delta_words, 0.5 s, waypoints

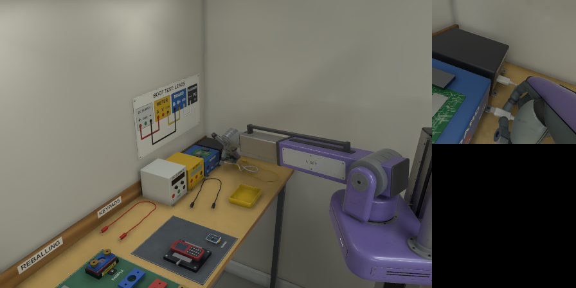R 38 819 1561, -40 91 8, 54 16 83, 0, tips 16 36 105, 19 57 103, 7 33 70, -8 29 63, -18 31 56. Base. Camera 845, 0 41 91, 100 0 0

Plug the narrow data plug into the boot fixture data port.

R left 10 away 5 cw 2t503517489i503486491m500500500r500500499l501500500 B500500500
